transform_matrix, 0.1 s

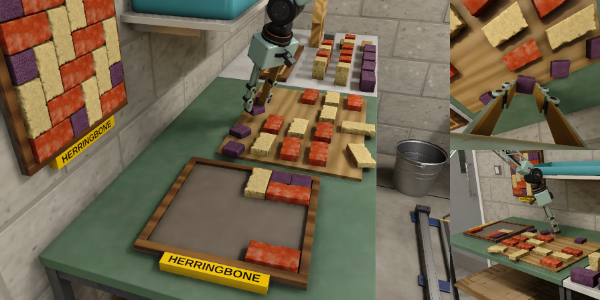R 901 -321 87, 25 -18 -95, 60 80 0, 51. Base. Camera 621 846 622, 27 -81 -52, -95 -32 1
matrix: -0.762 0.597 0.249 0.901 0.569 0.802 -0.183 -0.321 -0.309 0.002 -0.951 0.087; gripper: 0.051
base: 0.000 0.000 0.000

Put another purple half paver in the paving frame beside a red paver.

matrix: -0.726 0.647 0.234 0.886 0.614 0.763 -0.203 -0.282 -0.310 -0.004 -0.951 0.110; gripper: 0.040
